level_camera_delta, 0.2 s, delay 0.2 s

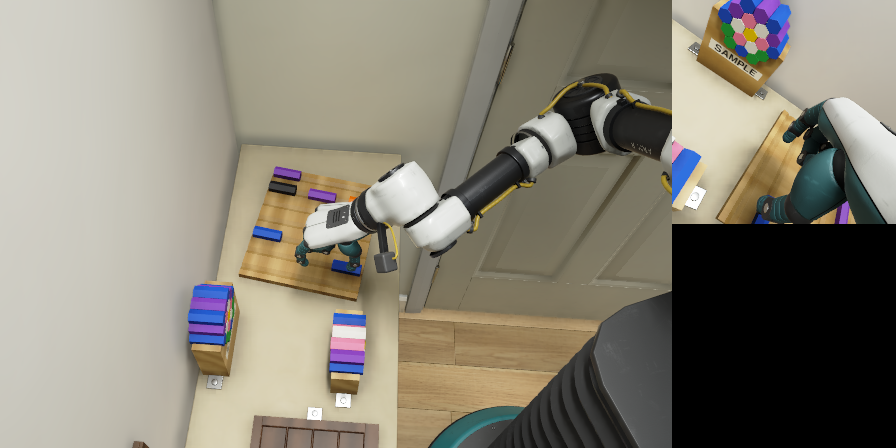R 6 918 500, 0 100 -1, -100 0 10, 41, tips 15 8 125, 15 85 125, 6 44 74, -10 40 66, -22 39 59. Camera 1040, 2 85 53, 100 -2 0

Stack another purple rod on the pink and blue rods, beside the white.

R469522596502506500501t500500500i500500500m500500499r500500500l500500500
